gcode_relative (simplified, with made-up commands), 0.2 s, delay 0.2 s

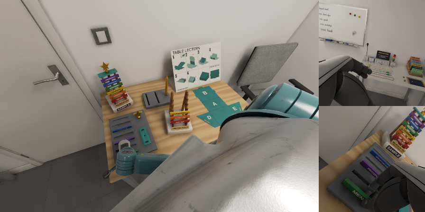R 359 -68 831, 1 0 -100, 93 -37 0, 4, tips 15 37 124, 21 55 126, 4 56 125. L 381 484 1344, 75 14 -64, 15 -99 -4, 96, tips 15 12 123, 21 -106 124, 4 -106 125. Base. Head -42 51. Camera 90 -51 1479, 47 -42 -77, -67 -75 0

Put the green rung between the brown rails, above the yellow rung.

T1 G91 G1 X0.0 Y-0.1 Z4.4 A0.0 B0.0 C0.0 S0.0
